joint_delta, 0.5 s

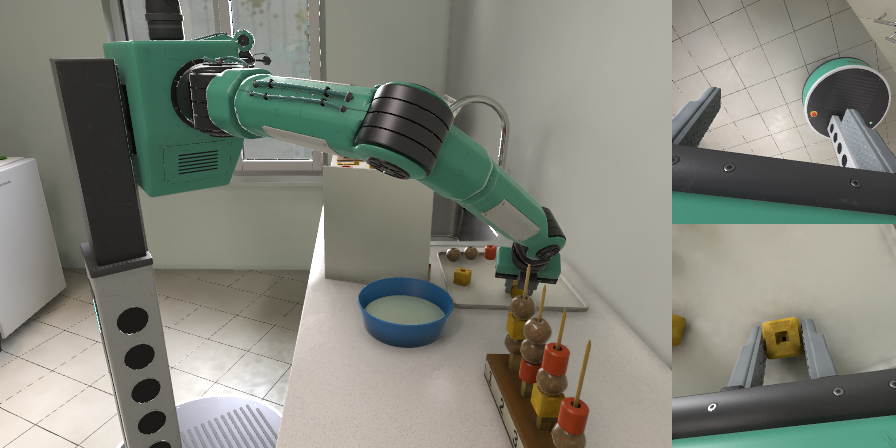R joints 90 80 -124 84 -46 34 -68, 558 -569 933, 43 38 -82, 66 -75 0, 31. L joints 133 87 -117 112 98 -103 25, 442 514 1217, 0 0 -100, 0 -100 0, 110. Torso joints 760. Base. Camera -229 -1082 1409, 51 78 -36, 84 -55 -1

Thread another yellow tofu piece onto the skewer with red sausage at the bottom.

R534521505521453528546497 L500501500501500500500500 B500500500
